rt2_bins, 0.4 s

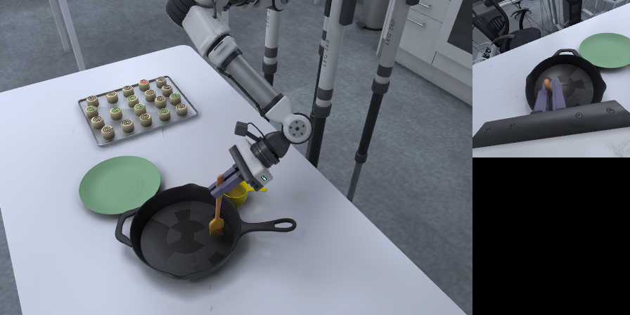R 651 419 915, 82 -14 -55, -18 -98 -2, 6. Base. Camera 923 977 1590, -37 -63 -68, -87 50 0

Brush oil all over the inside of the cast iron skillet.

0 124 56 128 128 128 128 255 128 128 128
